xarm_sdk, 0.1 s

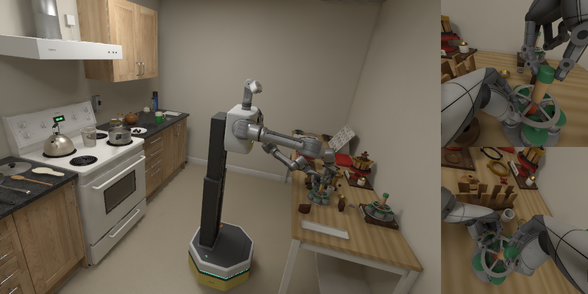R 660 59 994, -20 -16 -97, 75 61 -26, 24, tips 15 28 134, 27 67 135, 8 70 135, -11 46 60. L 643 105 905, 21 -62 -76, -95 -31 -1, 0, tips 19 -44 118, 20 -56 121, 7 -49 68, -11 -47 60. Base. Camera 287 -1555 1772, -22 90 -37, 96 28 9
right.set_servo_cartesian([660.4, 59.2, 994.4, -164.9, -0.2, 128.8])
right.set_gripper_position(201)
right.move_thumb(14.8, 27.9, 134.1)
right.move_index(26.6, 67.1, 134.8)
right.move_middle(7.9, 70.1, 135.1)
right.move_ring(-11.2, 46.3, 59.8)
left.set_servo_cartesian([642.6, 104.6, 904.9, -179.4, -40.8, -72.6])
left.set_gripper_position(0)
left.move_thumb(19.0, -44.3, 118.0)
left.move_index(20.5, -55.8, 120.9)
left.move_middle(7.3, -48.7, 67.8)
left.move_ring(-10.9, -47.1, 60.0)
base.move(0.0, 0.0, 0.0)

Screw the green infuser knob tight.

right.set_servo_cartesian([662.2, 56.8, 989.6, -164.5, -0.1, 111.3])
right.set_gripper_position(81)
right.move_thumb(20.0, 71.5, 114.9)
right.move_index(22.9, 49.7, 127.9)
right.move_middle(5.8, 48.5, 125.1)
right.move_ring(-11.1, 46.1, 60.2)
left.set_servo_cartesian([642.6, 106.2, 894.2, -179.8, -40.5, -72.3])
left.move_thumb(17.8, -46.2, 119.2)
left.move_index(20.6, -51.6, 119.6)
left.move_middle(7.3, -47.9, 68.4)
left.move_ring(-10.9, -46.5, 60.1)
base.move(-0.1, 0.0, 0.0)
